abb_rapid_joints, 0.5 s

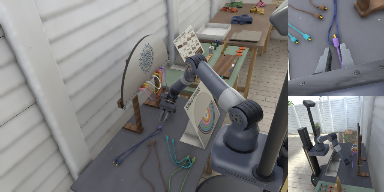R joints 32 76 63 46 73 -139, 549 -120 46, 11 75 -66, 99 -16 -2, 23. Torso joints 511. Base. Camera 28 868 1040, 45 -69 -57, -87 -48 -10
MoveAbsJ [31.6,75.8,62.7,46.4,73.1,-139.2], vmax, fine, tool0;
g_MoveTo 22.8;
Set_torso [510.8];
Set_base [0.0,0.0,0.0];

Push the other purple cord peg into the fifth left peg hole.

MoveAbsJ [29.6,77.1,64.6,48.9,68.5,-140.1], vmax, fine, tool0;
